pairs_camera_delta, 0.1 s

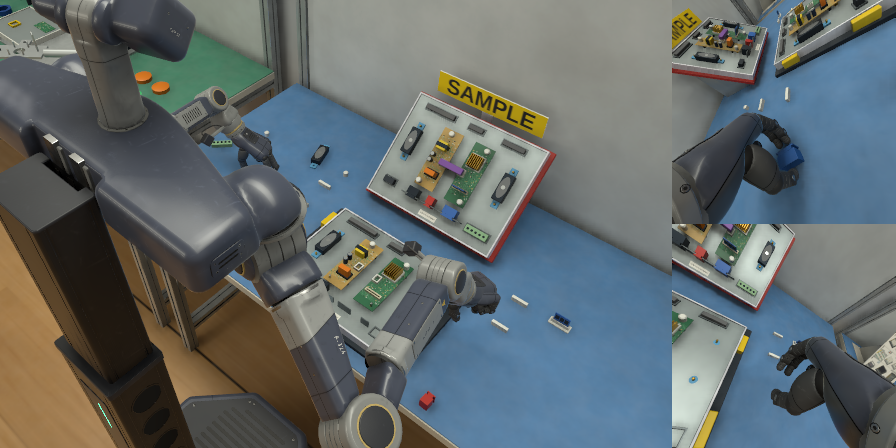R 257 173 1246, -1 69 73, 80 -43 42, 28, tips 15 25 124, 24 68 125, 6 69 125, -10 41 66, -21 39 59. L -214 -135 1705, -1 69 73, -96 -20 18, 40, tips 15 -19 124, 24 -74 125, 7 -74 125, -10 -40 66, -21 -39 59. Base. Camera 1978, 1 -68 -73

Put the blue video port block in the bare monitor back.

R: position x=+0 y=+0 z=+0 grip=+1 thumb thumb_x=+0 thumb_y=+0 thumb_z=+0 middle middle_x=+0 middle_y=+0 middle_z=+0 ring ring_x=+0 ring_y=+0 ring_z=+0 little little_x=+1 little_y=+0 little_z=+0 | L: position x=+0 y=+0 z=+0 rotation rx=+0.1 ry=-0.1 rz=+0.0 grip=-8 thumb thumb_x=+0 thumb_y=-4 thumb_z=+0 index index_x=+0 index_y=+4 index_z=+0 middle middle_x=+0 middle_y=+3 middle_z=+0 ring ring_x=+0 ring_y=+0 ring_z=+0 little little_x=+0 little_y=+0 little_z=+0 | base forward=+0 left=+0 turn_left=+0.0
